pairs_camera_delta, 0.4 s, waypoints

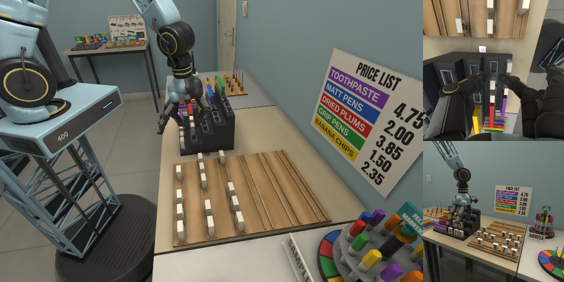R -73 -67 741, 9 78 62, -99 15 -4, 22, tips 0 -24 176, 30 111 167, 0 21 178, -30 113 166. Base. Camera 525, -3 -79 -61

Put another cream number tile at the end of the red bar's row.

position x=+39 y=+117 z=-90 rotation rx=-0.1 ry=-1.2 rz=-0.3 grip=-1 thumb thumb_x=+0 thumb_y=+1 thumb_z=+0 index index_x=+0 index_y=+14 index_z=-11 middle middle_x=+0 middle_y=+1 middle_z=+0 ring ring_x=+0 ring_y=+11 ring_z=-9 | base forward=+0 left=+0 turn_left=+0.0
